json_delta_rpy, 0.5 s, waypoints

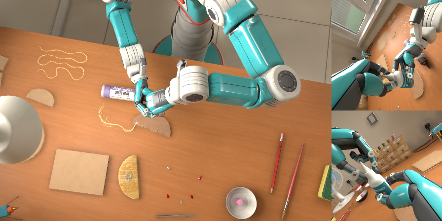R 312 241 863, -34 94 1, 94 34 0, 16, tips 9 17 82, 15 43 83, 3 43 83, -7 28 37, -14 27 34. L 312 240 907, 1 6 -100, -90 44 1, 5, tips 10 -20 82, 10 -41 82, 5 -29 46, -6 -26 40, -14 -26 36. Camera 398 400 1701, -12 -17 -98, -82 57 0

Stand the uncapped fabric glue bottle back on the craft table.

{"right": {"position": {"x": 0.7, "y": -1.3, "z": -0.1}, "grip": 0.33, "thumb": {"thumb_x": 0.2, "thumb_y": -3.3, "thumb_z": 0.1}, "index": {"index_x": 0.2, "index_y": 3.6, "index_z": -0.2}, "middle": {"middle_x": 0.0, "middle_y": 3.5, "middle_z": 0.0}, "ring": {"ring_x": 0.3, "ring_y": -0.3, "ring_z": 0.1}, "little": {"little_x": 0.4, "little_y": -0.2, "little_z": 0.7}}, "left": {"position": {"x": 0.0, "y": -0.1, "z": 0.1}, "grip": 0.00, "thumb": {"thumb_x": 0.2, "thumb_y": -6.4, "thumb_z": -1.9}, "index": {"index_x": 1.0, "index_y": 5.9, "index_z": -1.0}, "middle": {"middle_x": -0.1, "middle_y": 0.1, "middle_z": -0.3}, "ring": {"ring_x": 0.0, "ring_y": -1.0, "ring_z": 0.0}, "little": {"little_x": 0.1, "little_y": -0.9, "little_z": -0.1}}}
